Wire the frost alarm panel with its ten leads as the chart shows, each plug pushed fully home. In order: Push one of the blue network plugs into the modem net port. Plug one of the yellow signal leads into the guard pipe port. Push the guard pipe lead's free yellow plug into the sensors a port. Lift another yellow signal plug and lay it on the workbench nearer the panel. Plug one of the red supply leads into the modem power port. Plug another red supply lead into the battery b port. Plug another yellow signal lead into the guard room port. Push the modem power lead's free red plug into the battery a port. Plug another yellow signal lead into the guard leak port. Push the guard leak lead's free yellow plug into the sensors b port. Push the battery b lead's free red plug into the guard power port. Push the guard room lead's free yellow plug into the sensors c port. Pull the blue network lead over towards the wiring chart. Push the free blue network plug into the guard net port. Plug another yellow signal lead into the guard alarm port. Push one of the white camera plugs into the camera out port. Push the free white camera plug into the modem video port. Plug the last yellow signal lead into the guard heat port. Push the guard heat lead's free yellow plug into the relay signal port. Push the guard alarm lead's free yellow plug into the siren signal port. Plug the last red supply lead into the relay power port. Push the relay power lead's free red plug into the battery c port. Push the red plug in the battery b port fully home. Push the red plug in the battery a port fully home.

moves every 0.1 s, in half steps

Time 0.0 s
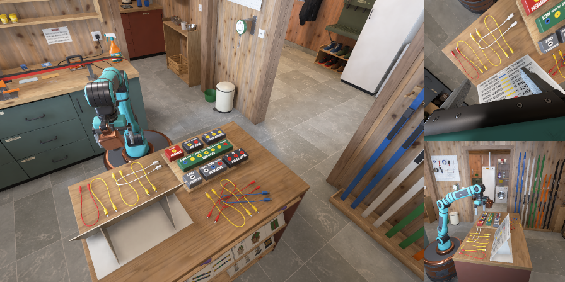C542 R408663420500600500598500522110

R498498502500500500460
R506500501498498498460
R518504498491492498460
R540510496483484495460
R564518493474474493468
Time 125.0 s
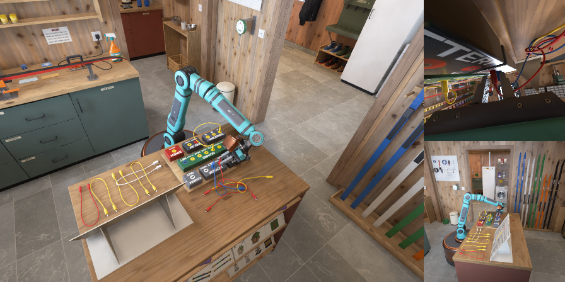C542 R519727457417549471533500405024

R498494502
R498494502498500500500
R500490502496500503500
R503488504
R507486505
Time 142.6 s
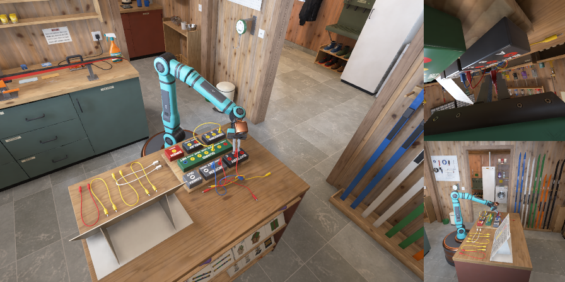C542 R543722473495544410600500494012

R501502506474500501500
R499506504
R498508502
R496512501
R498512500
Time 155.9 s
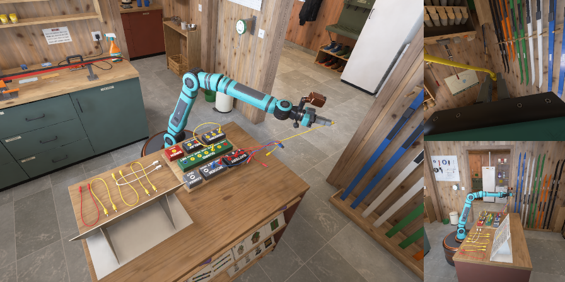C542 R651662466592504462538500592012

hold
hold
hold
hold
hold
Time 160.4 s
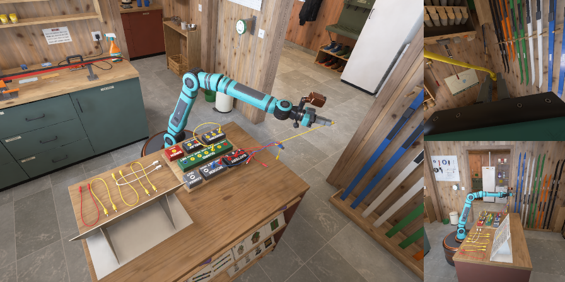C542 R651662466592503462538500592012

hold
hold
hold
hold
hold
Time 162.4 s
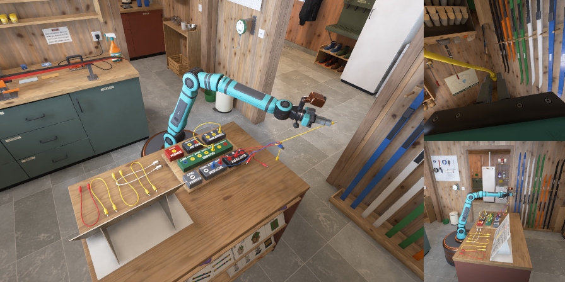C542 R651662466592503462538500592012

hold
hold
hold
hold
hold
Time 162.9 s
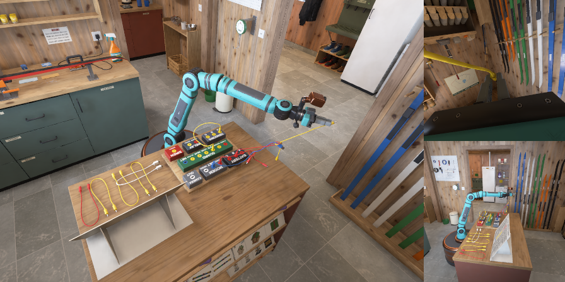C542 R651662466592503462538500592012

hold
hold
R500494502
R504492501
R509490502
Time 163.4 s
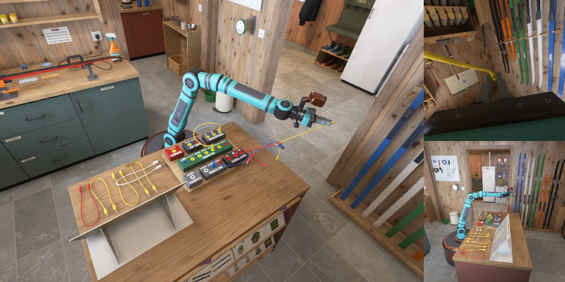C542 R652662466592504462538500592012

R511488502
R511486502
R511486502
R510486500
R512488499
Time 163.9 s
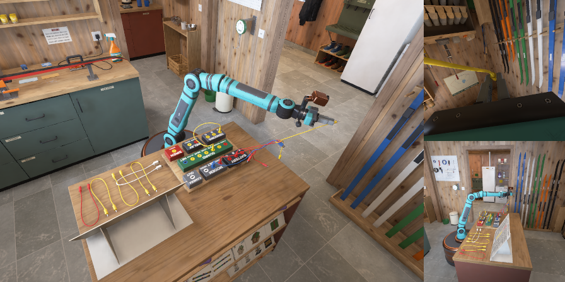C542 R654660467592504462538500592012

R512486499
R513486501
R513486501
R512488499
R512488499
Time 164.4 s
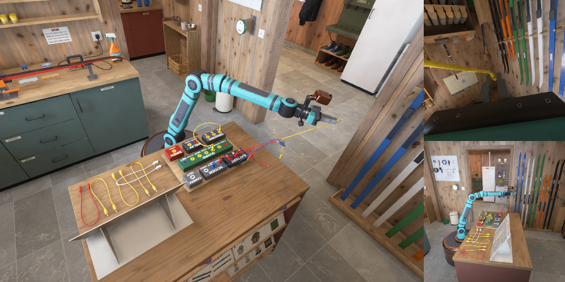C542 R657659466592504462538500592012

R512486499
R513486501
R513486501
R513486501
R515484501
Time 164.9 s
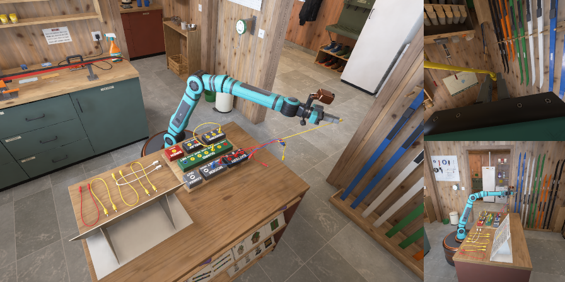C542 R659657466592504462538500592012

R515484501
R515486501
R515486501
R515486501
R515486501
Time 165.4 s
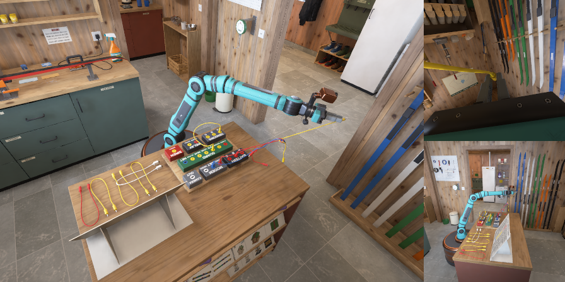C542 R662656466592504462538500592012

R515486501
R515486501
R515484501
R515484501
R495498503
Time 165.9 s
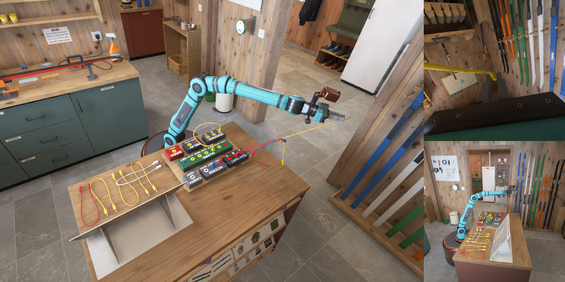C542 R664654466592504462538500592012

R490502502
hold
R496496501500500500500
hold
R498494502
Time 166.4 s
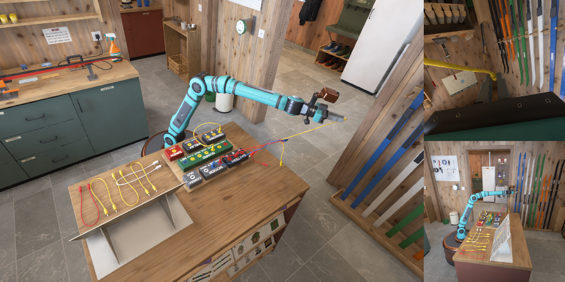C542 R663655466592504462538500592012

hold
hold
hold
hold
hold
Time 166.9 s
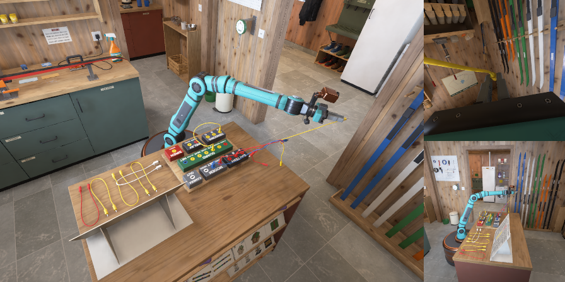C542 R663655466592504462538500592012

hold
hold
hold
hold
hold
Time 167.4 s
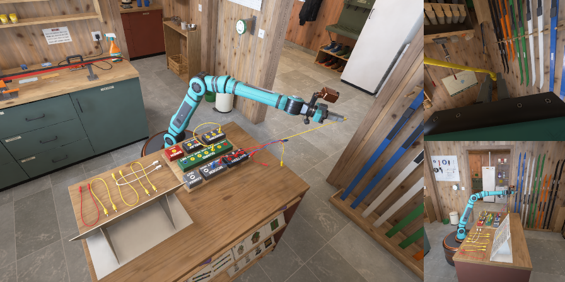C542 R663655466592504462538500592012

R487492499
R474488491500502500500
R451482482500506502500
R429478472503508504500
R404476463503512505500
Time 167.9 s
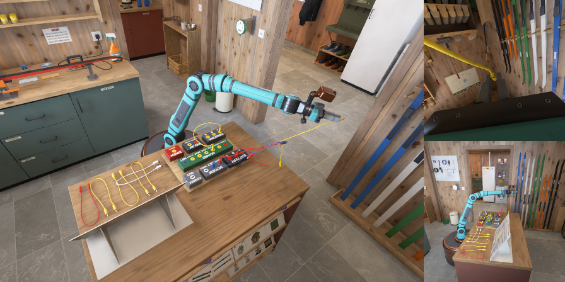C542 R657653464591505460540500592012

R386474455504514507500
R378472452504516509500
R375472449504516509500
R375470449506516509500
R376468446506516509500
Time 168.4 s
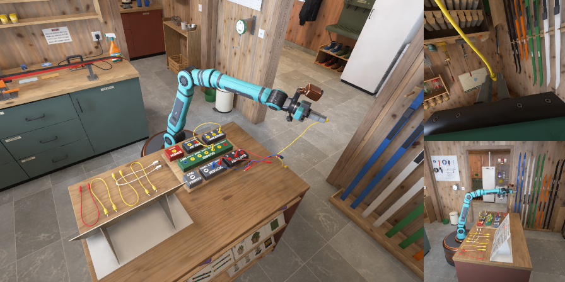C542 R634648453587511451549500587012

R378462446506516509500
R380456444506516509500
R383450441506516509500
R385446440506516509500
R389444440506518507500
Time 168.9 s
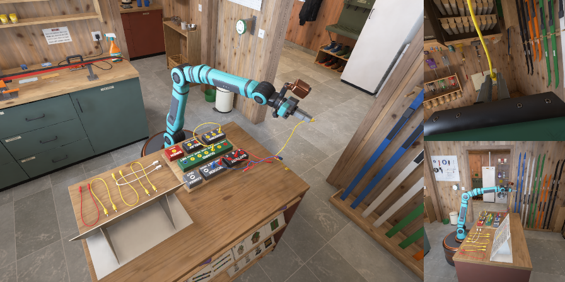C542 R608639440579520442559500581012

R392444441506518507500
R399446446506516507500
R408452452504514507500
R431464465503510505500
R454474477
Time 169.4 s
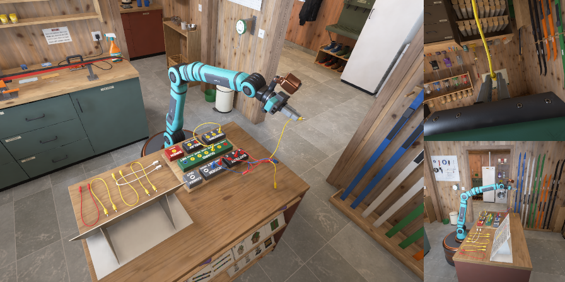C542 R590630430572525436566500575012

R473484489500504502500
R484490493
R489492498500502500500
hold
hold
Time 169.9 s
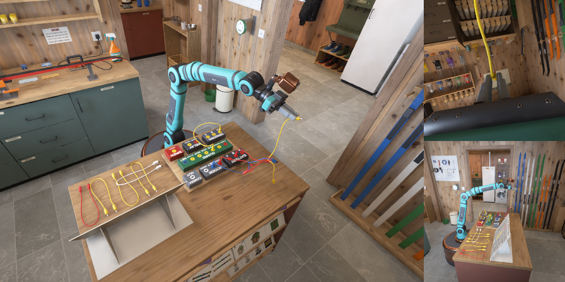C542 R588628428571526435568500574012

hold
hold
hold
hold
hold
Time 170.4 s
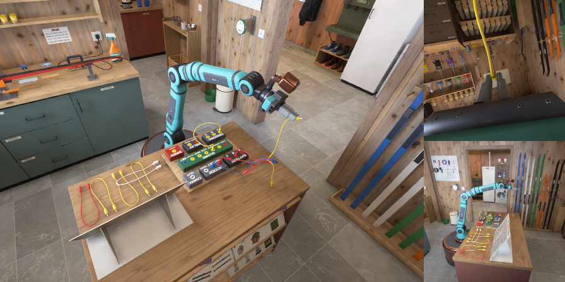C542 R588628429571526435568500574012

hold
hold
hold
hold
hold
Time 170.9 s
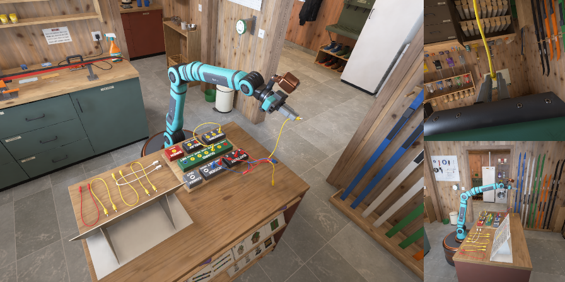C542 R588628429571526435568500574012

hold
hold
hold
hold
hold
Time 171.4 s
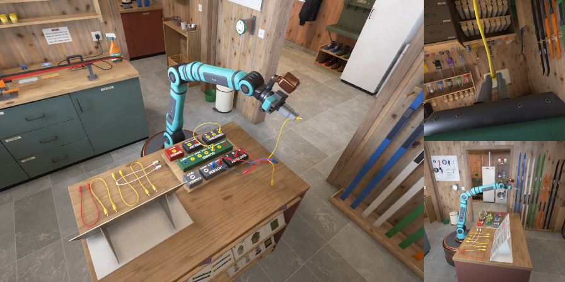C542 R588628429571526435568500574012

hold
hold
hold
hold
hold
